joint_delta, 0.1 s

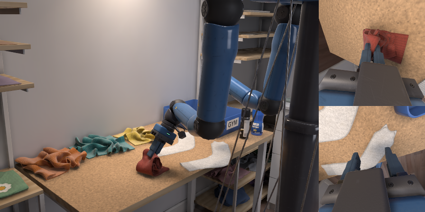R joints 5 1 111 0 -111 5, 429 -245 142, 0 0 -100, -17 -99 0, 58. L joints -29 1 90 -34 -100 13, 426 161 71, 13 55 -82, -17 -81 -57, 9. Torso joints 741. Base. Camera -494 1025 615, 69 -68 -26, -70 -72 1

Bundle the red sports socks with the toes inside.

R500500499500500500500 L447512441444507535496 B500500500
